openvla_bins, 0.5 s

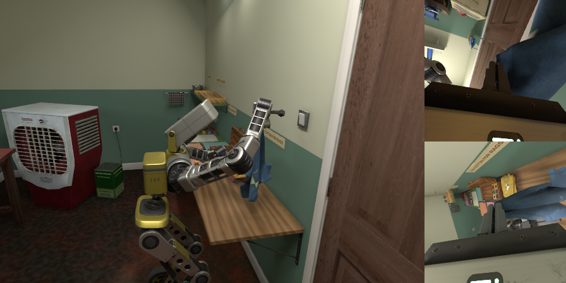R 250 -87 1306, 13 32 94, 18 92 -34, 3. L 160 152 1351, 54 44 -72, 81 -4 59, 3. Base. Camera 1570, 3 -95 -31

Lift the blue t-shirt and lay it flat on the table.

137 131 142 130 134 137 0 101 107 135 115 122 169 12 128 128 128
